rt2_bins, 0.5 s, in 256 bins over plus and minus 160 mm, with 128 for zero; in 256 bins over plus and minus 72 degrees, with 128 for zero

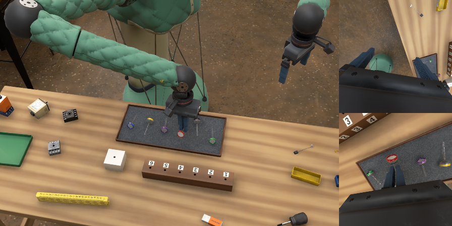R 639 -475 65, 13 -10 -99, -90 -43 -7, 5. L 822 -144 235, 0 0 -100, 0 -100 0, 110. Camera 1231 -1064 1165, -47 42 -77, 69 72 -3

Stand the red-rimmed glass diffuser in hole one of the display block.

0 204 115 148 85 101 147 239 128 127 128 128 128 128 0
